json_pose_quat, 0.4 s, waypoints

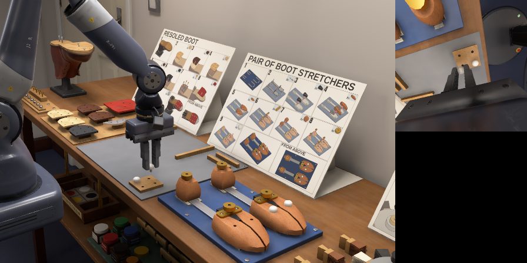R 379 -128 52, 0 0 -100, -100 6 0, 16. Base. Camera -248 -1079 577, 59 72 -36, 78 -63 2
{"arm": {"position": [0.379, -0.128, 0.052], "rotation": [0.002, -0.687, 0.726, 0.001], "gripper": 0.016}, "base": [0.000, 0.000, 0.000]}

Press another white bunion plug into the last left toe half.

{"arm": {"position": [0.417, -0.198, 0.090], "rotation": [0.001, -0.687, 0.726, 0.001], "gripper": 0.000}}
